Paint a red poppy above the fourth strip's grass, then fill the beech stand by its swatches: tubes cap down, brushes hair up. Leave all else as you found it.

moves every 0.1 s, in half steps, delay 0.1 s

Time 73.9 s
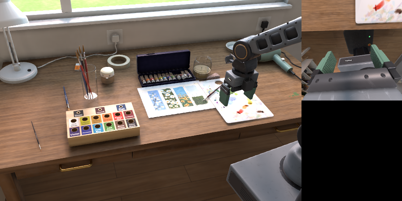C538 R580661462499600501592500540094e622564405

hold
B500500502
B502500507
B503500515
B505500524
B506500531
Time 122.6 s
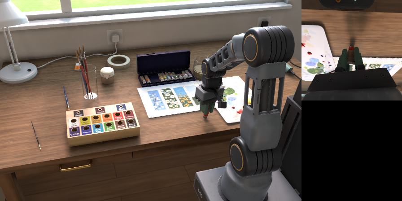C538 R561692484499600500411500454016e576588420

R499500498500496500490
R499494498500484500500
R500494500500448500500
R500496500500414500500
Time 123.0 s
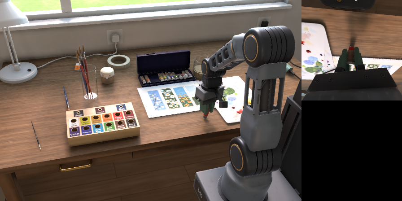C538 R561691484500600500420500440016e576588419

R500500500498396501500
R500500500498392501500
R500500500498390501500
R500498500501392502500
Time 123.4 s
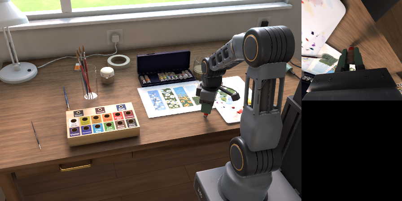C538 R561691484500600499485499401016e576588419

R500498500501392502500
R500500500500390500500
R500500500498390501500
R500500500498390501500
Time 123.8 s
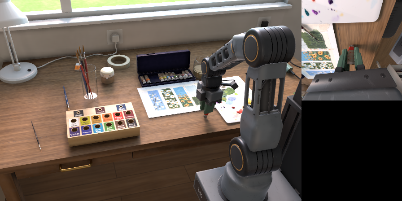C538 R561691483500600500560499420016e576588419

R500500500500392500500
R500500500500392500500
R500500500499390503500
R500500500499390503500
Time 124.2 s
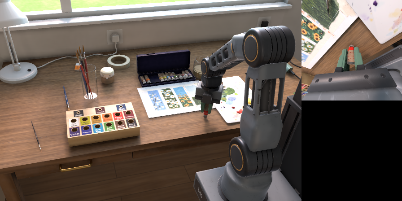C538 R561691484500600500599500487016e576588419

R500500500500392500500
R500500500500390500500
R500500500500390500500
R500500500500390500500
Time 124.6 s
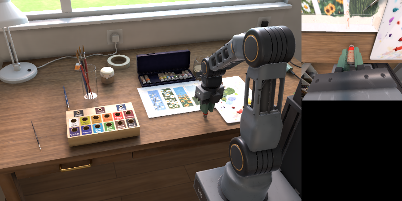C538 R561691484500600500579499562016e576588419

R500498500498392501500
R500498500498390501500
R500500500501390502500
R500500500501392502500
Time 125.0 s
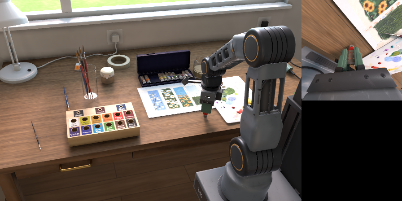C538 R561691484500600500511500599016e576588419

R500500500500396500500
R500502500500406500500
R500510500500452500500
R500514500500504500500
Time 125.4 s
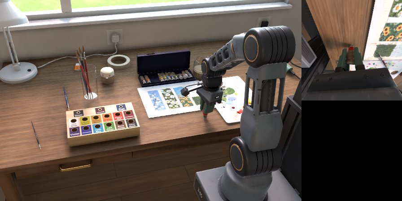C538 R561691484500600501453499588016e576588419

R500512500500556500500
R500510500500592500500
R500510500500608500500
R500510500499612498500
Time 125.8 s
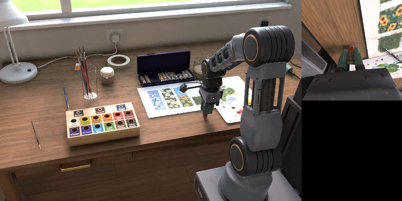C538 R561692484500600501506499600016e576588420

R500510500499612498500
R499510498499612498500
R499510498500612500500
R500510500500610500500
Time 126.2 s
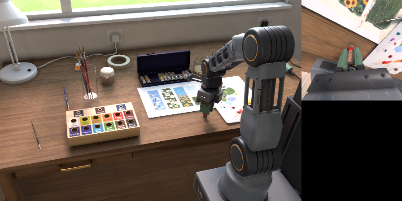C538 R561692484500600501576499565016e576588420

R500510500499612498500
R500510500499612498500
R500510500499612498500
R499510498500610500500
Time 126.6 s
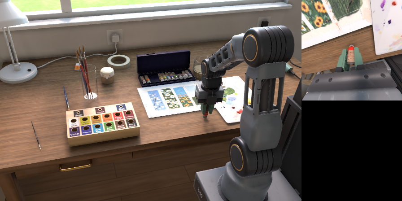C538 R561692484500600500600500491016e576588420

R499510498500612500500
R500510500500612500500
R500510500499612498500
R500510500499612498500
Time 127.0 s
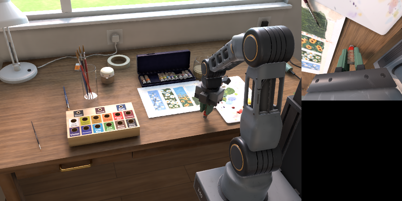C538 R561692484500600500564500423016e576588420

R501512497500612500500
R501512497500610500500
R502512499499612498500
R500512500499612498500
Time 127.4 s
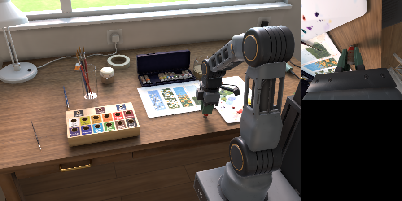C538 R561692484500600500489500401016e576588420

R501514497499612498500
R501514497500610500500
R500514496498600501500
R500514496498586501500
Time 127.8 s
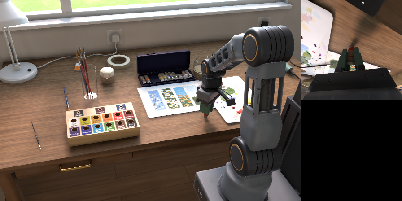C538 R562692484500600500424500435016e576588420

R500514496498554501500
hold
hold
R499514498499502498500
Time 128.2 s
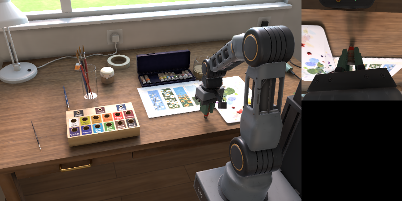C538 R562692484499600500411499454016e576588420

hold
hold
R500508496
R500504496498500501514
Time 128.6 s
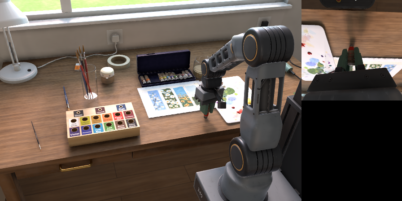C538 R562692484500600500411500455016e576588420

R499502498
hold
hold
hold
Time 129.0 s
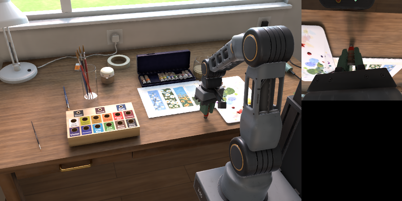C538 R561692484500600499411500454026e576588420

hold
R500498500
R500484500
R500468500
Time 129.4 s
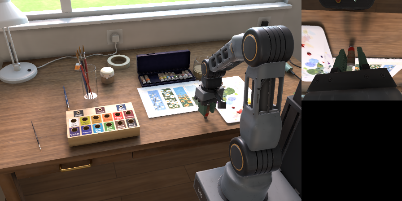C538 R561691484500600499411499455030e576588419

R502450506503494501500
R504444514507482503492
R507456526510464508500
R511474538513448513500
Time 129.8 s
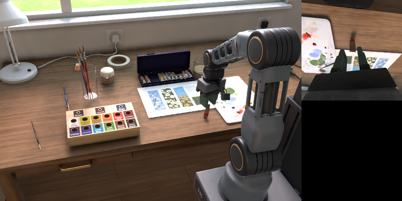C538 R562681486497600504418500443030e578587414

R512488547515440516500
R512494547516438518500
R510498546514436517500
R509502544510434520500
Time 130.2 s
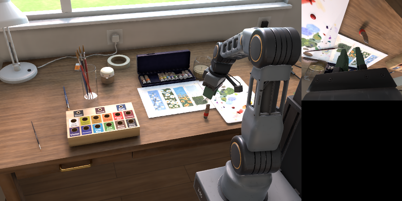C538 R565679496482598509451499413022e579588418

R511506543508434523500
R511508543506436524500
R511510543505436523500
R512510540501434523500
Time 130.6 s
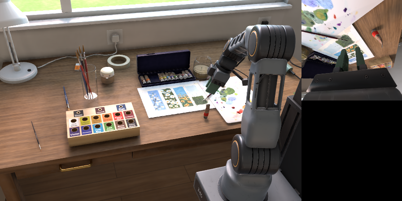C538 R567680505464593501496499400022e582592431

R513510539498434523500
R513512539495436522500
R512518537492436522500
R516522535490436521500
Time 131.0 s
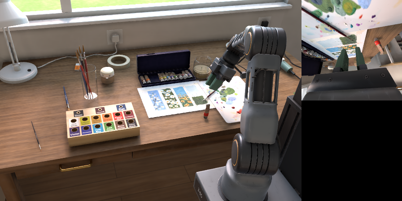C538 R570683513454586477543499410022e585603449

R517524534489438519500
R516524532489444516500
R512522526490458511500
R506514517493474507500
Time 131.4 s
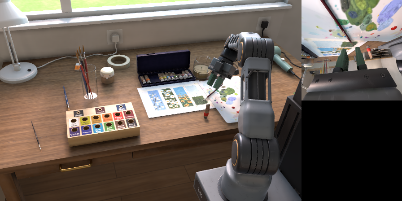C538 R573688520459578453575500433022e586619464

R503506508497488502500
R501502502498496501500
hold
hold
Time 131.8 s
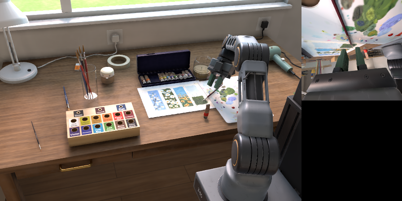C538 R574689521460576449578500438022e586622467

R501520502502502499496
R505538504
R504540502
R501526502
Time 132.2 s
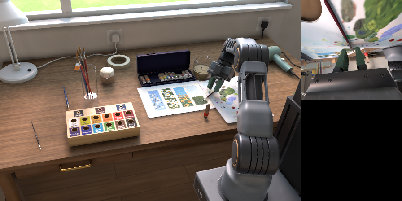C538 R574694521460577450578500437019e587625468

R500514500
R500506500500500500500
hold
R500506500500500500482
hold
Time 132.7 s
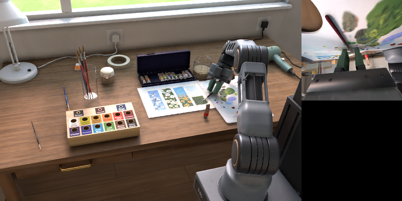C538 R574696521460577450578500437014e587625468

hold
hold
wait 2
R500486500501500497500
R502462506504500495500
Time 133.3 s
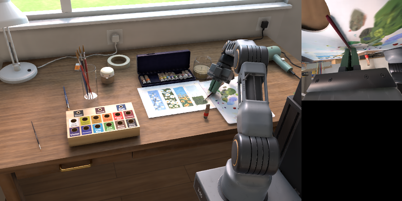C538 R574696521460577450578500437004e587625468

R499432527516496487500
R495414548526492478500
R495408565536490472500
R496410574544490469500
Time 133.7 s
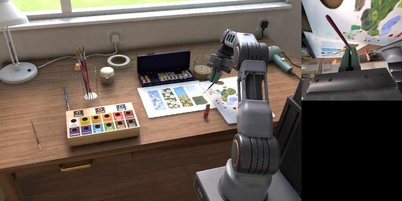C538 R574681528471587460580499440004e583620465

R495420584549488466500
R492428591555486464500
R493438595558486465500
R493442595558486465500
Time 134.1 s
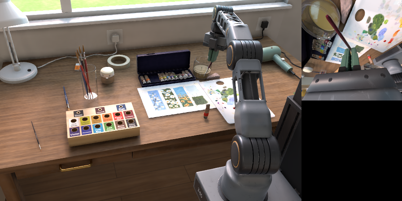C538 R573664546496600493585500447004e577620465

R491460594558488468500
R493482588555488471500
R494496568545490478500
R494502547531492485500
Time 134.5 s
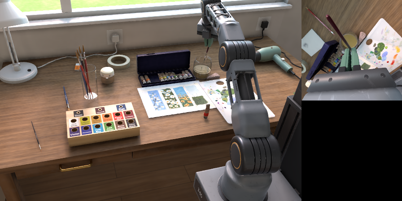C538 R571657565517593532589500455004e572620465

R498502523516496492500
R500502507
hold
hold
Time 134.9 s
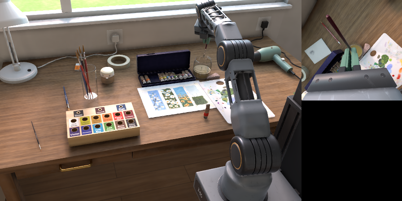C538 R571657569521588542590500457004e571619464

R499512498
R498524497502500499500
R498544494505500497500
R497558492508500497500
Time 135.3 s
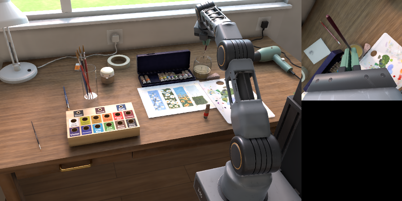C538 R570660568521588543590500457004e571617463

R497558492508500497500
R495546496505500497500
R483538504503500498500
R475532509
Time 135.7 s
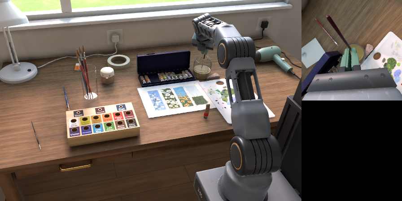C538 R570672567523585547590500456004e570616462

R492520503
R521506489
R539498482
R534498483
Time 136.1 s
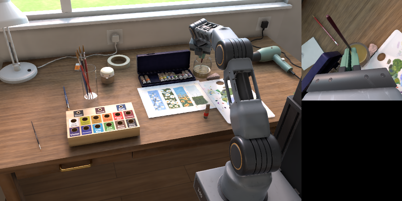C538 R570675567523585548590500456004e571615461

R508500497
R478500510
R461502518
R466502517
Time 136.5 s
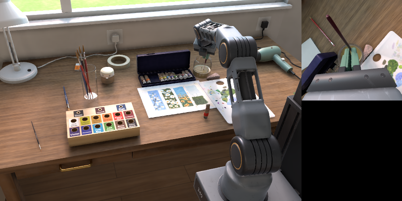C538 R570675567523585547590500456004e570616462

R493500504
R521498489
R537498481
R534498483
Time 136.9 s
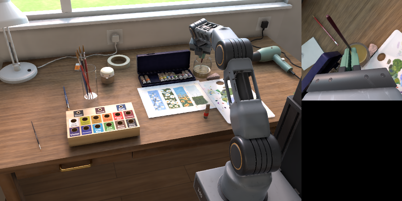C538 R570675567523585548590500457004e571615461

R508500497
R478500510
R461502518
R466500517
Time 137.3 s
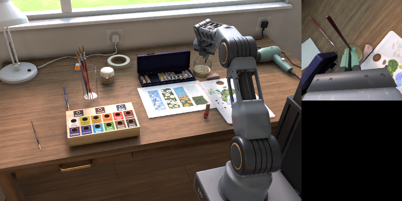C538 R570675567523585547590500456004e570616462

R495500503
R521500489
R537498481
R532498484
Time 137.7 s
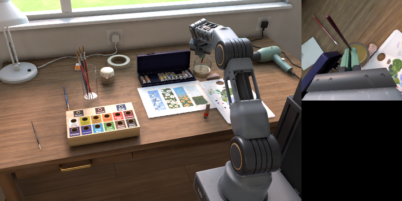C538 R570675567523585547590500457004e571615461

R508500497
R480502510
R461500518
R465500516
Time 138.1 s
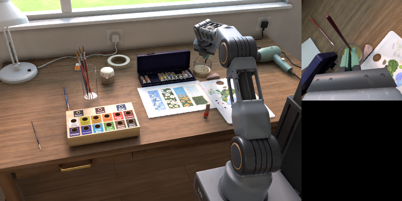C538 R570675567523585547590500456004e570616462

R492500503
R522500490
R539498482
R534498483
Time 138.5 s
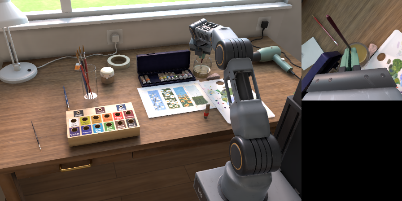C538 R570675567523585547590500456004e571615461

R507500496
R478500510
R461500518
R466500517
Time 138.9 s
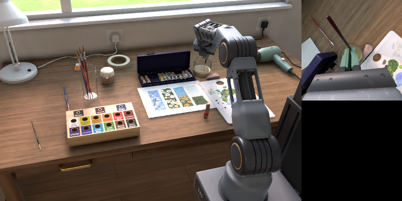C538 R570675567523585547590500456004e570616462

R493500504
R520500490
R539498482
R534496483
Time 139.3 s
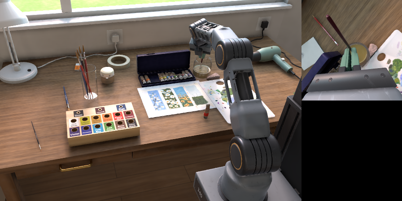C538 R570675567523585547590500457004e571615461

R508488497
R481474508
R478468510
R492464505498500501500
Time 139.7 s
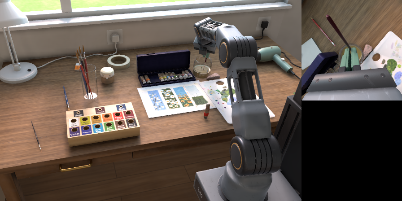C538 R570671567523585547590500457004e571615461

R503446501497500502500
R506430494497500502500
R514428470497500502500
R525442443
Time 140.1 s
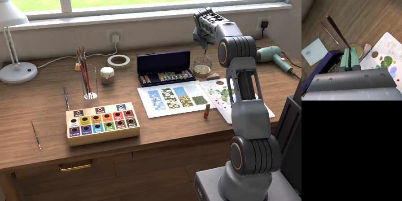C538 R571660566522586546590500457004e572611458

R534462416
R539482398
R543504389497500499500
R543520389
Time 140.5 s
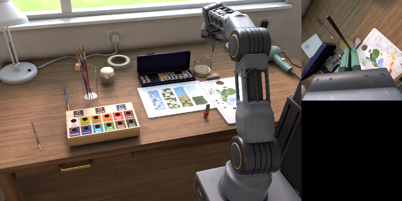C538 R578653548522586546590500457004e576596439

R541532390
R544538391
R541544395
R537552402
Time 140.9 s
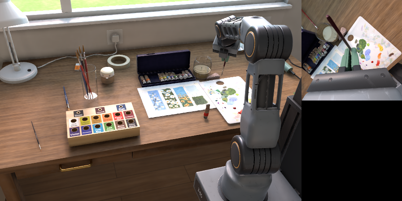C538 R587660525522587545590500457004e580588421

R534562409
R532564420
R522552443
R512534464
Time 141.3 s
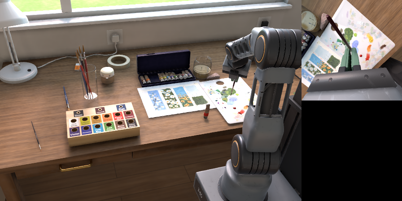C538 R594672507522587545590500457004e581586411

R505516482
hold
hold
hold
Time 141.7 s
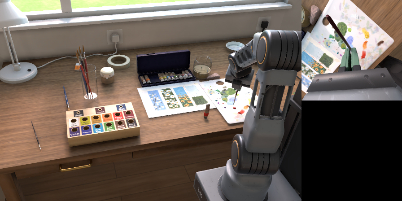C538 R595675504522587544590500457004e581586410

R500500496507500496500
R500500488513500494500
R498502482521500491500
R498502478524500489500
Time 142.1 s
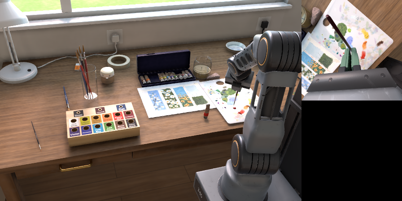C538 R595675502525582552590500456004e580586407

R495504477522500490500
R497506485513500494500
R500510496
R501510502
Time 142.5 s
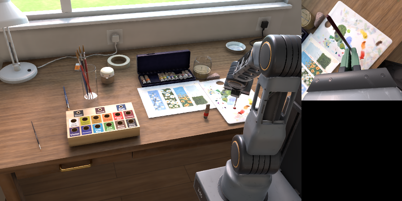C538 R594677498529575560590500457004e580586403

R501508502498500501500
R501504502
hold
R500500500
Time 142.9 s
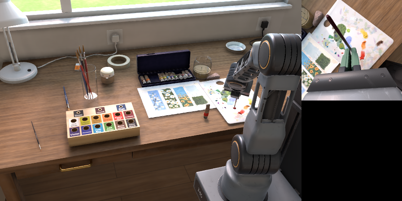C538 R594678499529575559590500457004e580586405

hold
hold
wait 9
R502500499
hold
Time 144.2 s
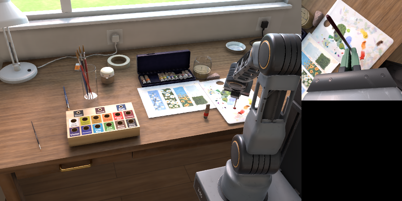C538 R595678499529575559590500457004e580586404

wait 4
R497498502
R490488507498500501500
R478480517497500502500
R445484540492500503500
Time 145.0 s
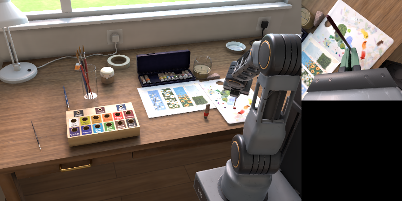C538 R592676500528576558590500457004e580586404

R415496560487500506500
R398502571484500508500
R398500571485500507500
R400500570485498507500
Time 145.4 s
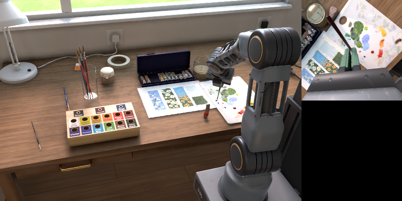C538 R573675514525583550590499456004e576588419

R410502563487498506500
R433502548492500505500
R459502532495500503500
R483500514
